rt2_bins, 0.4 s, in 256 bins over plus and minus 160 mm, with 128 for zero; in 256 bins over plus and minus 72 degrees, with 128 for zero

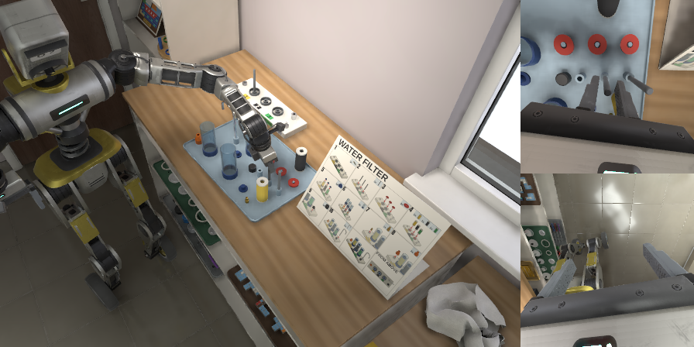R 288 -283 298, 0 0 -100, 0 -100 0, 110. L 523 415 107, 10 24 -97, 92 -39 0, 27. Base. Camera 1129 -305 1111, -45 50 -74, 74 67 0

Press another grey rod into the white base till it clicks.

0 128 128 128 128 128 128 0 128 128 128 128 128 128 255 128 128 128
